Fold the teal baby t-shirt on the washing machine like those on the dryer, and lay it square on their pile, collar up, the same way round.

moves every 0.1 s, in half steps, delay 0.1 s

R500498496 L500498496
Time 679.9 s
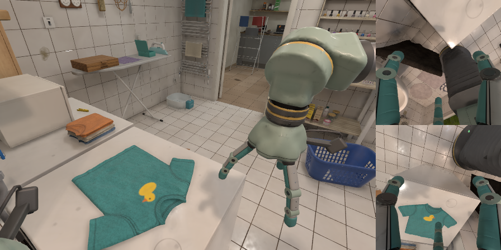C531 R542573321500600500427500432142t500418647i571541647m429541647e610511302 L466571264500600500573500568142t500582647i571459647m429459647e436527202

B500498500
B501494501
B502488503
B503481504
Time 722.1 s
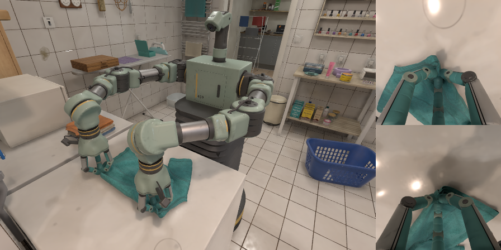C531 R428621379500600500556500583004t500488644i508504643m491504644e432562450 L481621343500600499445499417006t500512644i509495644m492495643e546563374

Rt500491503m491506503 Lt500510503
R500498500t500487502i515508503m486508503 L500498500t500513502i515491503m485491503
Rt500495501i506504501m494504501 Lt500505501i506496501m494496501
R500498500t500491500i508505500m492505500 Lt500508500i508496500m492495500
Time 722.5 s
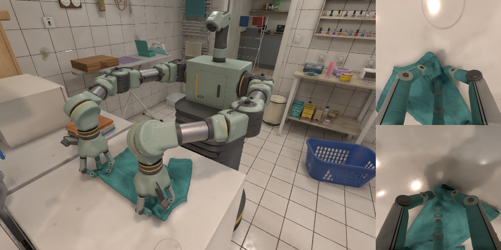C531 R428621379500600500555500583031t500476647i521512646m480511647e433562450 L481621343500600499445499417033t500524646i521488647m479488647e545563374

Rt500497500i503502500m497502500 L500498500t500503500i503498500m497498500
Rt500492500i508504500m492504500 Lt500508500i507496500m493496500
R500496502t500494500 L500496500
R500490502 L502488502
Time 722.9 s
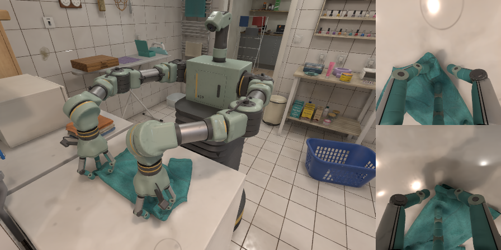C531 R428621378500600500555500583048t500468647i528516646m472515646e433562450 L481621342500600499445499417048t500532647i527484647m473484647e545563374

R502480502 L502480504500498500500
R504470504 L504470506500496500500
R506462508 L506464510500494500500
R508458512 L508458518500492500500
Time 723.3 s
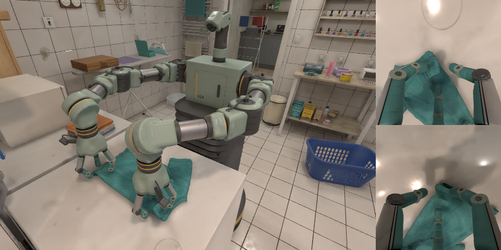C531 R428617379500600500556500583050t500467647i529516646m471516646e434560450 L481617343500600500447499416050t500533647i529483647m471483647e545561374

R508454516 L512454524500490500500
R512450522 L514450534500488500500
R516450528 L518448542500488500500e522482492
R522450532 L520450552500488500500
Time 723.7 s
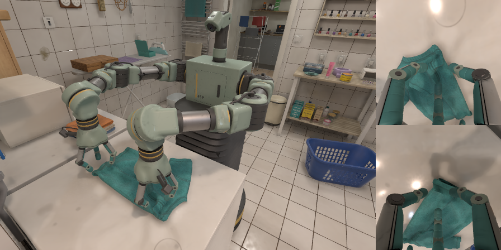C531 R430610381500600500555500583050t500467647i529516646m471516646e432555452 L483610348500600499452499412050t500533647i529483647m471483647e548557373

R524452538e480484526 L524452562500488500500
R528454544 L528454570500486500500
R530458548 L530458580502486500500
R534462554 L534464588502484500500
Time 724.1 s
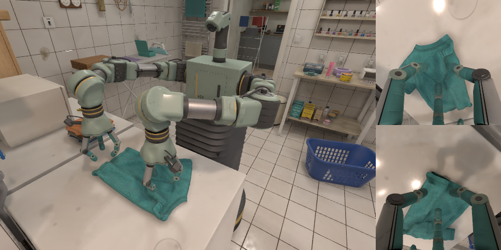C531 R433604387500600500555500583050t500467647i529516646m471516646e428552458 L486604356500600499457499410050t500533647i529483647m471483647e555554371

R536466556 L534468592502484500500
R538472558 L536474596502484500500
R538480558 L536480596500486500500
R536488556 L536488594500486500500
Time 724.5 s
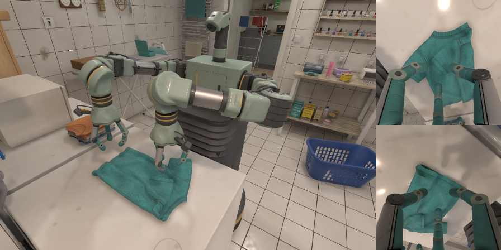C531 R439600396500600500555500583050t500467647i529516646m471516646e423550464 L491599373499600499466499406050t500533647i529483647m471483647e561553370

R534492554 L534494590502486498500
R532498550 L532500582502486498500
R530504546 L528504576502486498500
R526510540 L526510566502486500500
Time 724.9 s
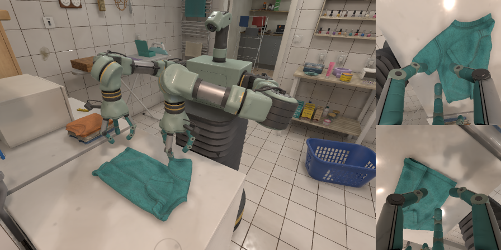C531 R443600403500600500556500583050t500467647i529516646m471516646e419550469 L495600384500600500472500404050t500533647i529483647m471483647e563554369

R522514534 L522514556502486500500
R518518528 L518518546500488500500
R514520522 L514520536500488500500
R510520516 L510520528500490500500
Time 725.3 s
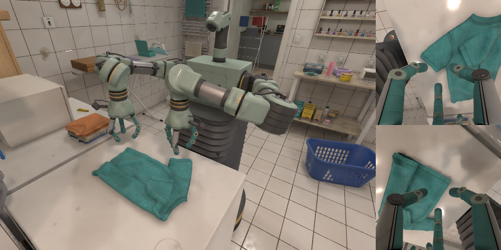C531 R446603408500600500555500583050t500467647i529516646m471516646e417552472 L498603392500600500480500402050t500533647i529483647m471483647e563557368

R508520512 L508520520500492500500
R506518508 L506518512500494500500
R506516506 L504516508500494500500
hold
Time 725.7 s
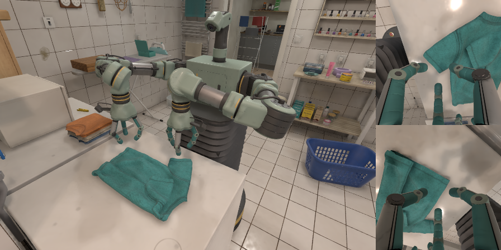C531 R447606409500600500556500583050t500467647i529516646m471516646e417555472 L499606394500600500483500401050t500533647i529483647m471483647e563560368

L502504502
R502500502
hold
hold
R504500502t500502500i498499500m502499500 L502502504500498500500t500498499i498502499m503502499
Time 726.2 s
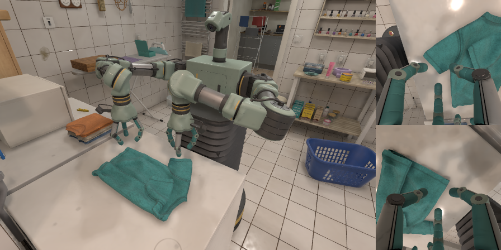C531 R447607409500600500556500583050t500467647i529516646m471516646e416555472 L499606394500600500484500401050t500533647i529483647m471483647e562561368

R506504504t500509498i490495497m510495497 L502506508t500492498i491506497m510506497
R510510508t500502499i497499499m503499499 L502510514500496500500t500497499i497502499m503502499e494520500
R512514510t500509497i489494496m511494496 L500514516500494500500t500492498i490505497m510506497e492526500
R512520510500498500500t500497501i503502502m497502502 L500520518502492500500t500502502i503498502m497498502
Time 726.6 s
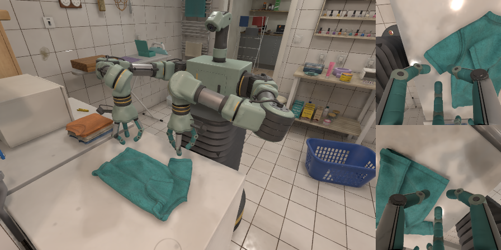C531 R448608410500600500555500583034t500474645i521512644m479512644e416556472 L499608396500600500487500401034t500526645i521488644m479488644e562563368

R512524510m497502502 L500524518502492500500m496498502
R512530510 L500530518500490500500
R512532510500498500500 L502534518500490500500t500502500
R510534508 L502536514500490500500
